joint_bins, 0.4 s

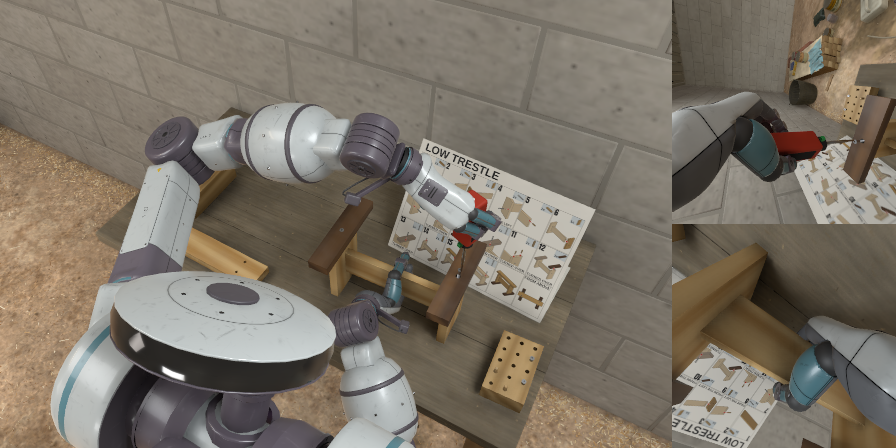R joints 41 10 -42 125 156 77 38, 676 20 99, 98 8 17, 17 2 -99, 24, tips 22 29 150, 30 81 151, 6 66 151. L joints 119 34 -66 120 81 -57 -36, 633 -122 407, 66 -26 -70, 36 93 -1, 35, tips 24 -30 153, 32 -85 154, 7 -86 154. Torso joints 408. Base. Camera -73 -300 1222, 53 36 -77, 51 -86 -4

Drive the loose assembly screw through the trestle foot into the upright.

128 128 128 128 128 128 128 20 128 128 128 128 128 128 128 128 128 127 130 129 128 129 128 126 43 128 128 128 128 128 128 128 128 128 128 128 128 128
